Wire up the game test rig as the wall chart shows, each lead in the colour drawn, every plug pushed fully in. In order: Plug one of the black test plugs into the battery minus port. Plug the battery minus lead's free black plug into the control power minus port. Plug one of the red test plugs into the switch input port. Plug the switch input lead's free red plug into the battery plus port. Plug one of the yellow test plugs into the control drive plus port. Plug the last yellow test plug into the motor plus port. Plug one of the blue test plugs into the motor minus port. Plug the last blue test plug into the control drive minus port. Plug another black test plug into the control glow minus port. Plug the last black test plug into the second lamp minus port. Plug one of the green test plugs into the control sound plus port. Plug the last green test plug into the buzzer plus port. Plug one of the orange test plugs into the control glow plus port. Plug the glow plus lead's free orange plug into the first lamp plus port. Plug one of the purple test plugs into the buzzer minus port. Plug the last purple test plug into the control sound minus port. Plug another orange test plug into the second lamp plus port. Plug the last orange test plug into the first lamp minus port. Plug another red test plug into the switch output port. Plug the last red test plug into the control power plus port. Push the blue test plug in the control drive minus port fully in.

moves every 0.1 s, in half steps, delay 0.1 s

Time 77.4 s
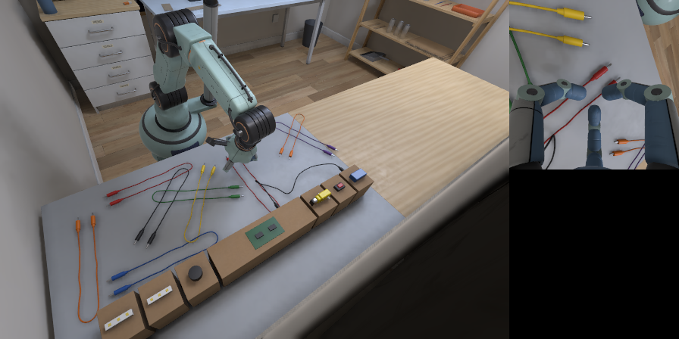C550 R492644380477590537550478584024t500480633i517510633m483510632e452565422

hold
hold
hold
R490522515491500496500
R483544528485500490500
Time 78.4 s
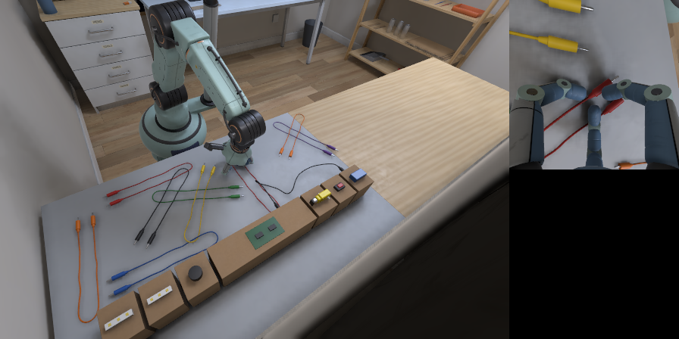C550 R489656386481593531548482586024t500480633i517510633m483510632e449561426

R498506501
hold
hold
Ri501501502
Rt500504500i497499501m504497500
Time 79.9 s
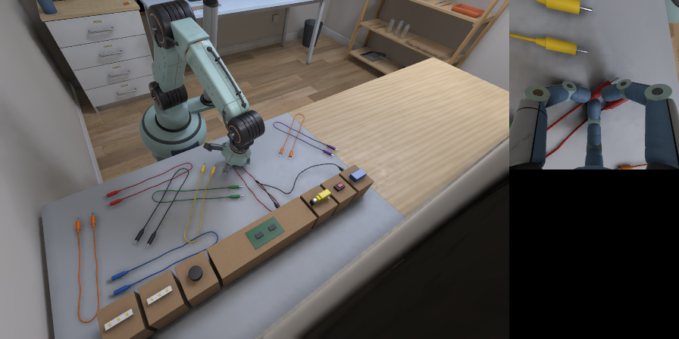C550 R489657386481593530548482586012t500486632i517509631m493504633e449561426

Rt500502499i499500501m502499498
Rt500504498i496499499m504497496
Rm504497495
hold
hold
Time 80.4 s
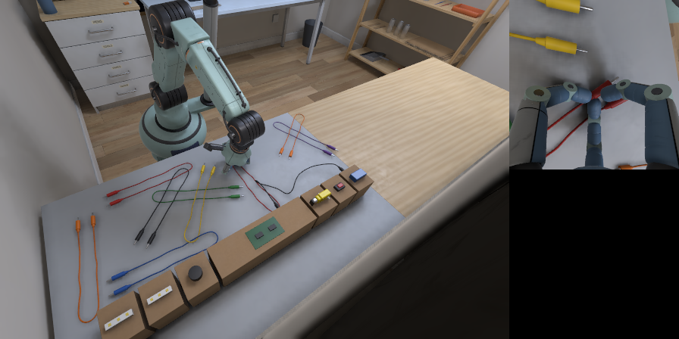C550 R489657386481593530548482586009t500487632i516508630m494504633e449561426

hold
hold
R498502501
R498498501
R500492500
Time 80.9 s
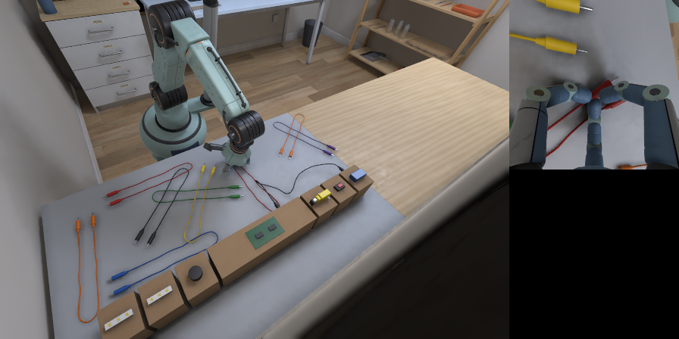C550 R489657386481593530548482586008t500488632i514508629m494504632e449561426

R500482500m504497497
R500474500t500501499i501501501m502498498
R500468500m503498498
R500466500t500502500i500500501
R500464500t500501500i500500501
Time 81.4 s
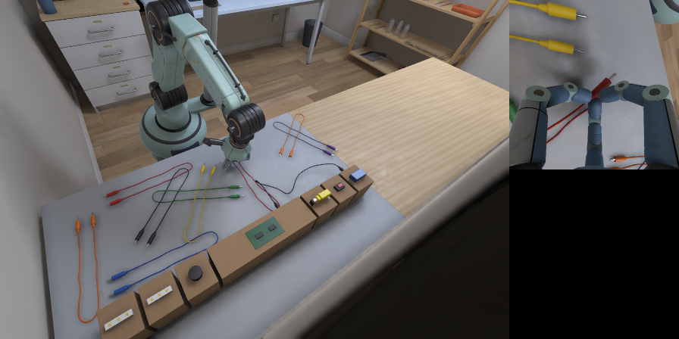C550 R489650386481593530548482586008t500488632i514508631m495504632e447560428

R500472500
hold
hold
hold
R521488500497510502500t500502499i499500499m503497497
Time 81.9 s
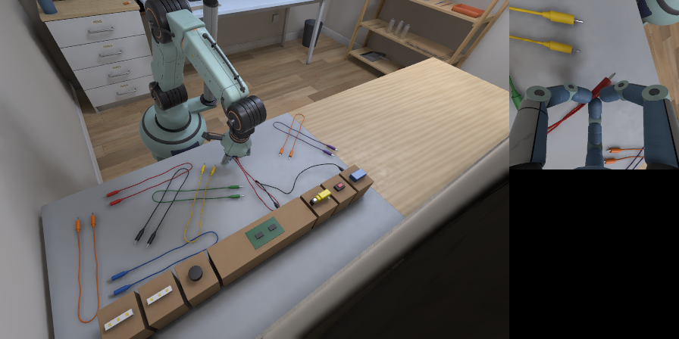C550 R489646386481593530548482586008t500488632i514508631m495505633e447559429

R542478497490524503500
R555482497482544505500t500503499i498499499m504496497
R561490498476562506500
R561494498473572506500
R560496496474576503500t500504498i498499499m506495495
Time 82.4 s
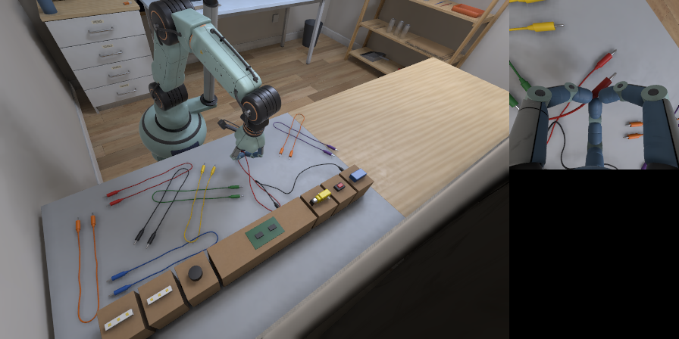C550 R503642385487597521582499558006t500489632i513507630m495505633e450560430

R555496497476576502500t500505497i497498499m507494494
R552498499478576498500i496498499
R551500497479576496500t500506496i496498498m508493492
R550500495481576495500t500507496i496498498m509492492
R550500495482578492500
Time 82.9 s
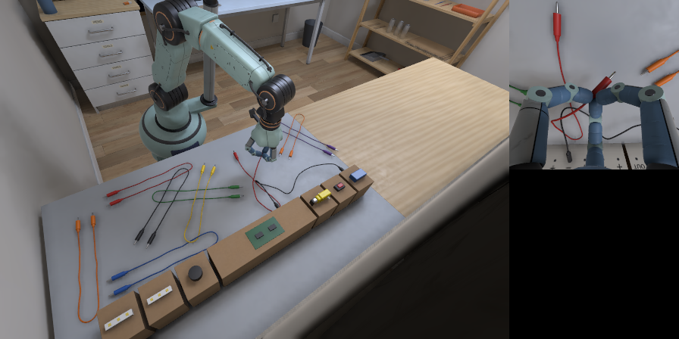C550 R518642384497600505599504489003t500489632i510506628m496505633e452560431

R549502498482578489500
R547502499485578485500t500507496m510492492
R548502496487576484500
R545502495489576484500
R548502496489576481500i496498499m510491491
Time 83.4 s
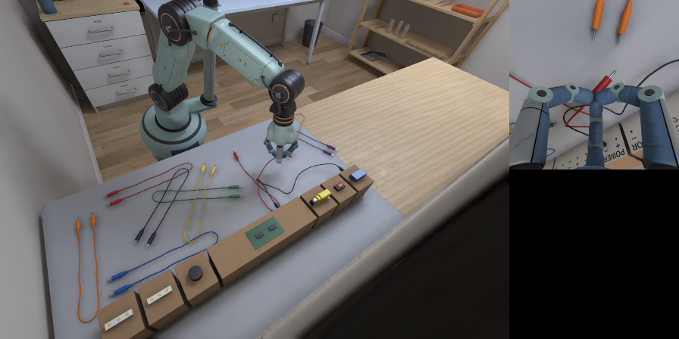C550 R532643382507599490566488426003t500490633i510505629m496505634e455561433

R548502496492574477500
R550504495493574474500
R551506492493574472500
R553504493495576471500t500508495i496498498
R555504492498574467500
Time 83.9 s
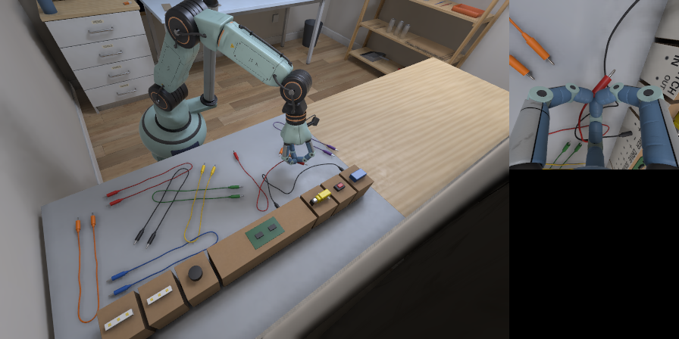C550 R544644380516596476507475403002t500490633i510505629m496505634e458562433

R556508489499572466500
R552508487500564468500
R550508486500552470500
R541508484500536479500
R532508484500520488500
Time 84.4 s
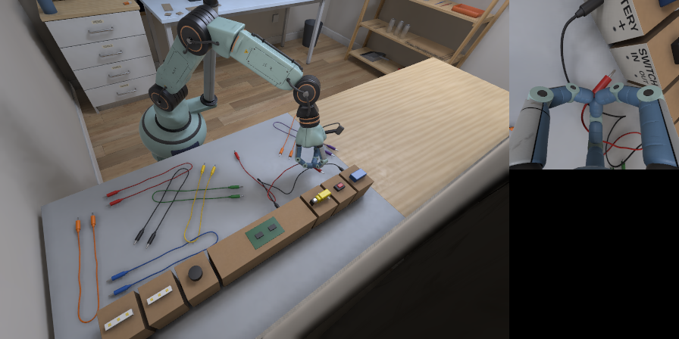C550 R559645376524590464446481418002t500490633i510505629m496505634e466567433

R517506490499508494500i497499498m509491491
Rt500506496i498499499m508492493
hold
hold
hold
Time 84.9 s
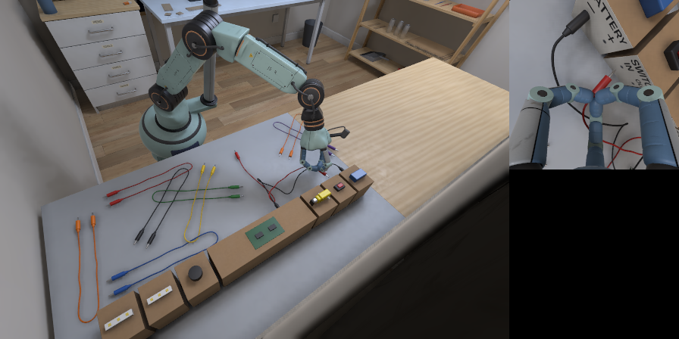C550 R562646375525589462441483421002t500490633i510505629m496505634e469569432

R503498494504506500500
R506498490507510501500
R508500489509512500500
R506500490509512500500
R502504492
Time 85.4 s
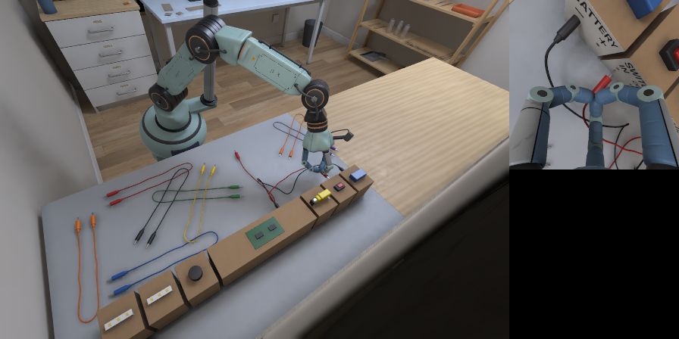C550 R563646373522591466434488426002t500490633i510505630m496505635e472572430

R500508491
R498508492
R499508494
R500508496
R500508496
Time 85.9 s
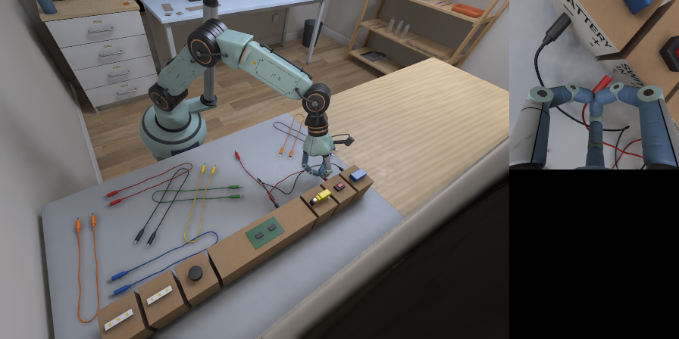C550 R563648371522591466434488426002t500490633i510505630m496505635e472573429

R502502495
R505498493
R508496493
R508498493t500507496i497499499m509492492
R505498493t500508495i496499498m510491491
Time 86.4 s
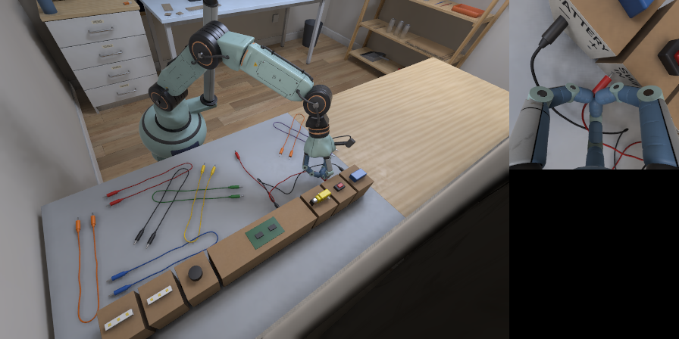C550 R564648370522591466434488426002t500490633i510505630m496505635e473574428

Ri495498497m511491490
Rt500509494
hold
R501500497497502499500t500510493i493497495m513489487
R502500495489502492500t500515489i487493490m519486480
R503500494479500487500t500518486i484491486m523484474
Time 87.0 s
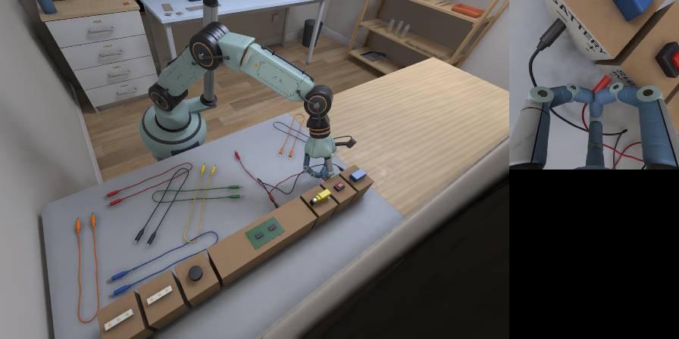C550 R564648369522591464433488427002t500490633i509504629m496505635e473574429

R505498493474500482500i484492486
R506500490474500482500t500518486m523482474
R507500487474500482500
R509500488474500482500
R508498489484500488500
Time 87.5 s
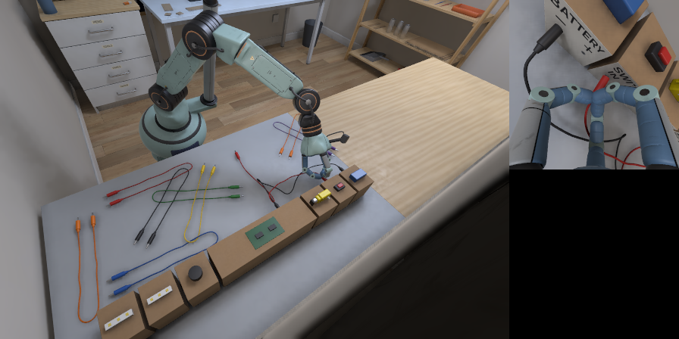C550 R565648368534578447431482430000t500492632i508501628m497507635e468569432

R508496489
R504496491
R503498494
R502498495
hold
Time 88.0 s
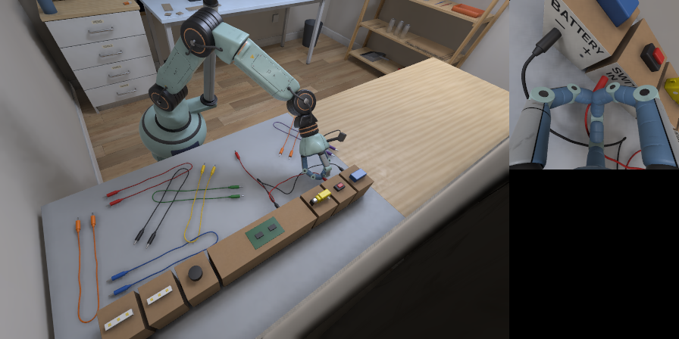C550 R565648368537573442430481431000t500492633i508501628m497507635e468568433

hold
R501496497t500515488i486495490m521484477
R499496498t500505494i495500497m508492488
R498496501t500493499i506506503m492501496
R496496505t500489500i510509504m486504497
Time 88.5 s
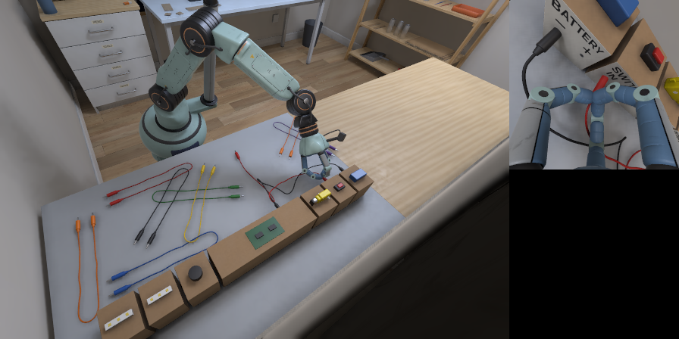C550 R565648368537572442430481431002t500490632i508502628m496507633e467567433

R491496509t500488501m485505499
R489494513498498501500t500493501m490503501
R479486521498492505500t500498500i502502501m496500501
R468476525499486514500
R458476523498470529500t500501500
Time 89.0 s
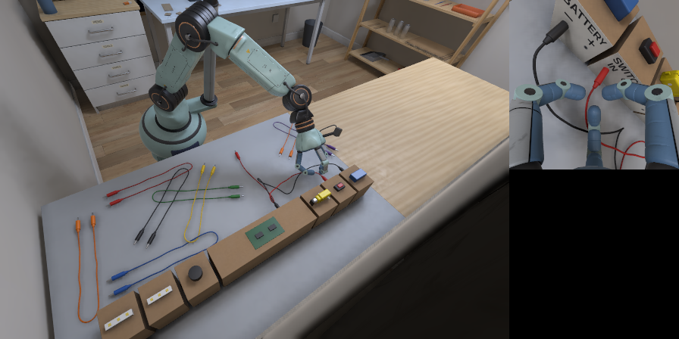C550 R561645372538573443434478428025t500479632i517510632m482510632e464565434

R453480519497456540500
R453484515496448546500
R455484514496444546500
R455486514499442544500
R454488512501438543500
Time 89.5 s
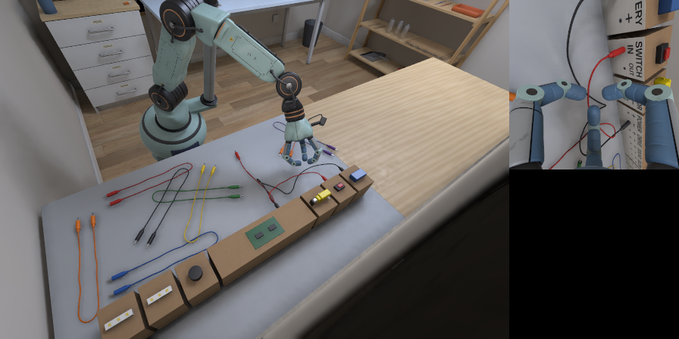C550 R549641377531584455483459411024t500480632i517510632m482510632e455559437

R457488510500434541500
R457488510501432538500
R457488510504432537500
R456490508505432534500
R458492507508430530500
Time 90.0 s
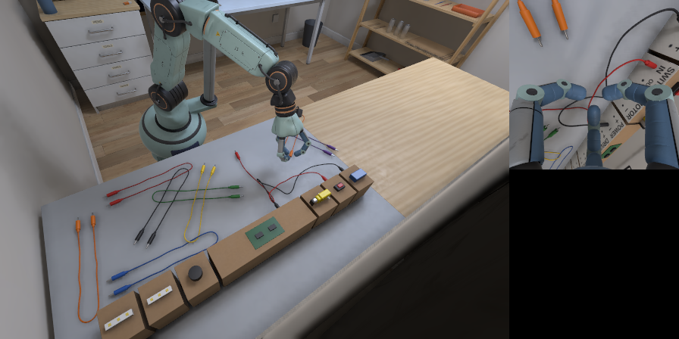C550 R537638381522594473551466421024t500480632i517510632m482510632e449557437

R458492507508428527500
R458492507509426525500
R458492507510426522500
R456492508512426521500
R456492508514426517500
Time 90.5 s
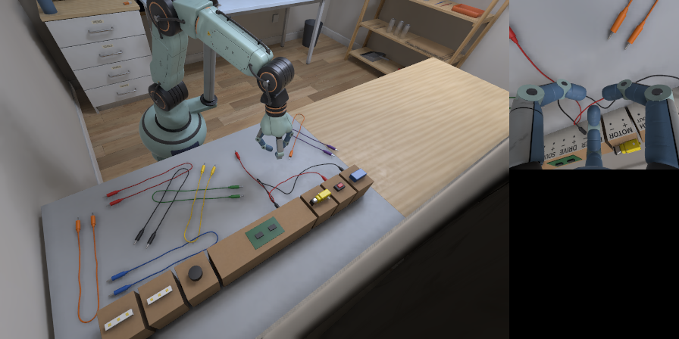C550 R525635383512599493595487472024t500480632i517510632m482510632e447556436

R454494507517426514500
R454494507517428509500
R452492508517426506500
R449492508519428505500
R449494508520434503500
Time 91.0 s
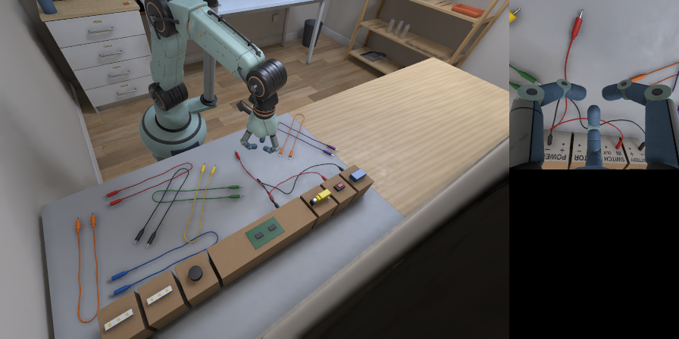C550 R512633386501599512592494538024t500480632i517510632m482510632e446557434

R454496507518444499500
R460498506512462500500
R467500507507480501500
R481500504
R494500501
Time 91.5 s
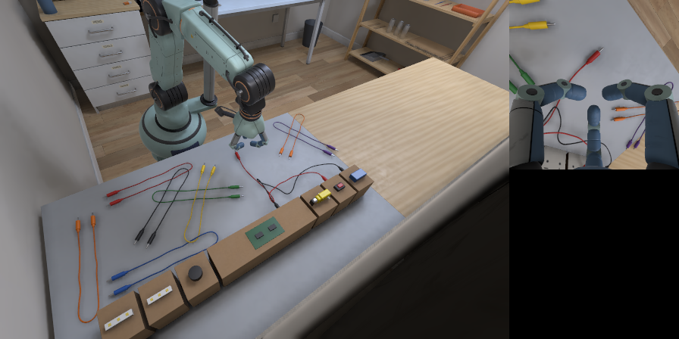C550 R501632389495597523572488568024t500480632i517510632m482510632e444556434

hold
hold
R495518496504494503500
R491536491510490506500
R491548491521482509500
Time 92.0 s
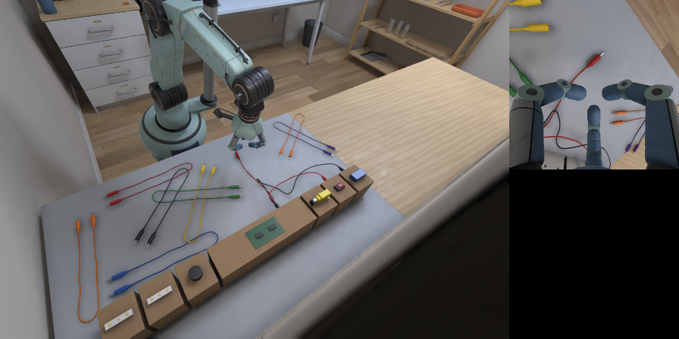C550 R500635388492596525570487570024t500480632i517510632m482510632e444556434

R492548493528476509500
R494544497523480508500
R496534500512490505500
R497518504
R499506503502500499500
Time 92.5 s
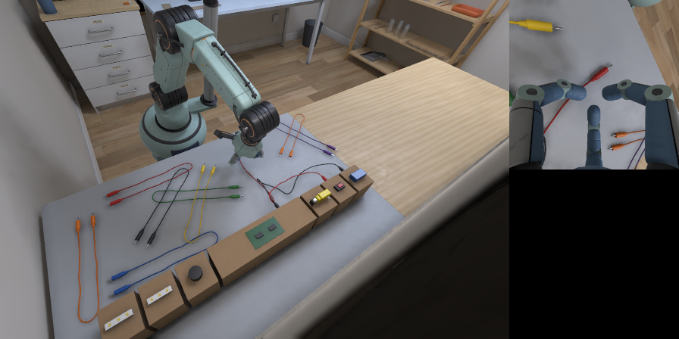C550 R497646388482590540561479576024t500480632i517510632m482510632e452564424

hold
hold
R494522510
R491542521
R491544521
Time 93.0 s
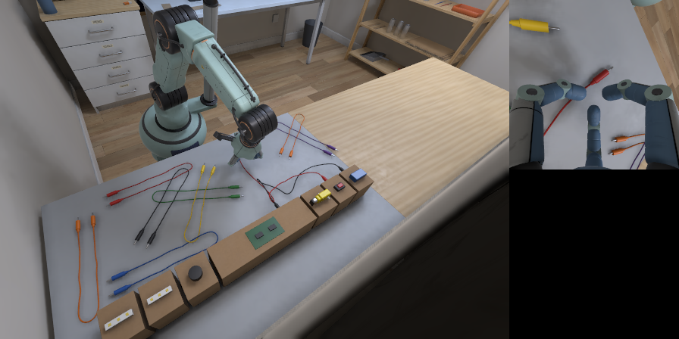C550 R496650390482590540561478576024t500480632i517510632m482510632e452563424

R493534516
R495524512
R498516508
R499508503
R498504501
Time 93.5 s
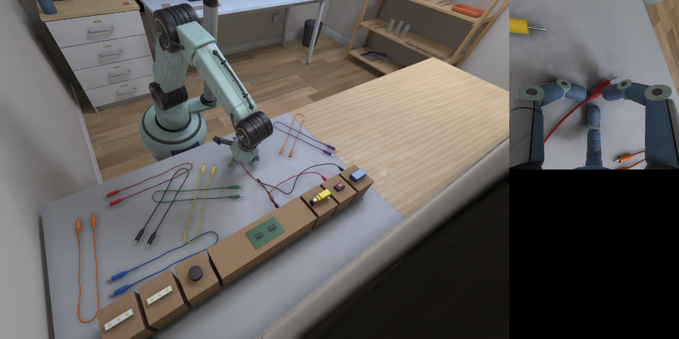C550 R495656393482590540561478576024t500480632i517510632m483510632e452563425

R498504501
Rm500500501
Rt500499501
hold
Rt500504501i496497500m503498501
R500504500m504498501
Ri496497500m504497500
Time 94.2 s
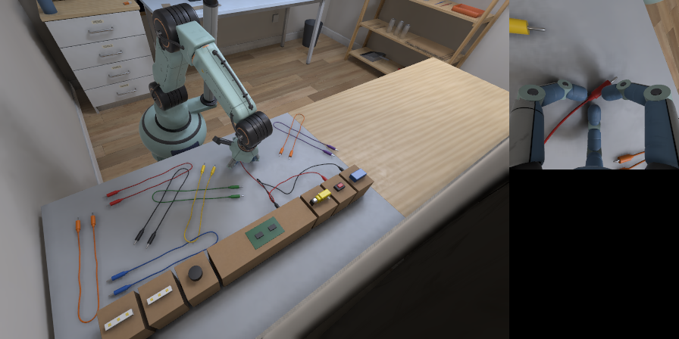C550 R495656393483590540561478576020t500483632i516509633m485509632e452563425

Rt500504500i496498500m504497500
Rt500504500i496498500m504497500
Rt500504500m504498500
Rt500504500i496498501m504498500
R500506500t500499500m504497500
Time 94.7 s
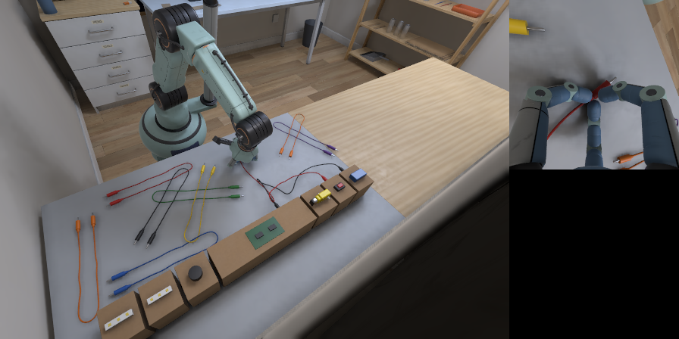C550 R495656393482590540561478576009t500488633i512507632m491505633e452563425

Rt500499500m504497500
Rt500502499i499500500m502499498
Rt500505498i497498498m504498496
hold
Rm504497496
hold
Ri498499500
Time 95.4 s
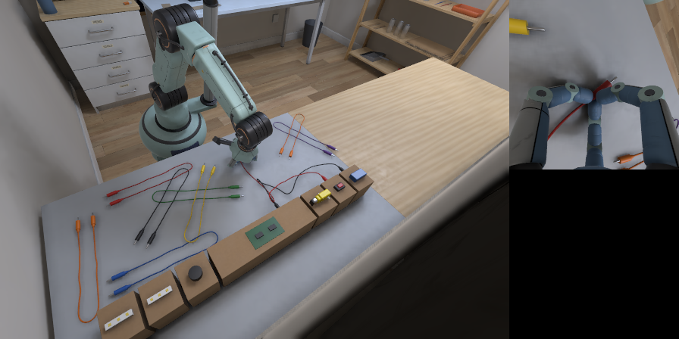C550 R495656393482590540561478576005t500489632i510505629m492505633e452563425

hold
hold
hold
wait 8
R500502500
R500500500
